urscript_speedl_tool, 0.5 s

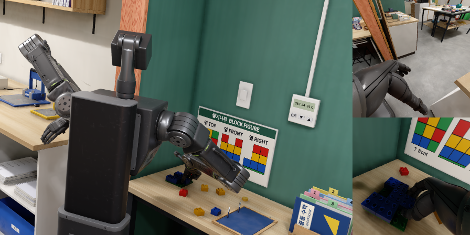R 142 766 1837, -29 93 22, 60 0 80, 31, tips 13 16 104, 20 60 105, 5 60 104, -8 35 48, -18 35 43. L -463 594 1745, -26 82 52, 71 -21 67, 81, tips 13 10 103, 18 -89 104, 3 -89 105, -11 -90 102, -24 -88 86. Base. Camera 790, 3 25 97, 99 -12 0

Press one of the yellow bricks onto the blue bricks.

speedl(in_tool([-0.064, 0.024, -0.086, -0.12, 0.01, 0.30]), a=5) # right
rq_move(108) # right
set_thumb([0.000, -0.011, 0.000]) # right
set_index([0.000, 0.014, 0.000]) # right
set_middle([0.000, 0.017, 0.002]) # right
set_ring([0.000, -0.001, 0.010]) # right
set_little([-0.001, -0.002, 0.008]) # right
speedl(in_tool([0.000, 0.000, 0.000, 0.00, 0.00, 0.00]), a=5) # left
rq_move(0) # left
set_thumb([0.000, 0.000, 0.000]) # left
set_index([0.000, 0.000, 0.000]) # left
set_middle([0.000, 0.000, 0.000]) # left
set_ring([0.000, 0.000, 0.000]) # left
set_little([0.000, 0.000, 0.000]) # left
set_base([0.000, 0.000, 0.000])
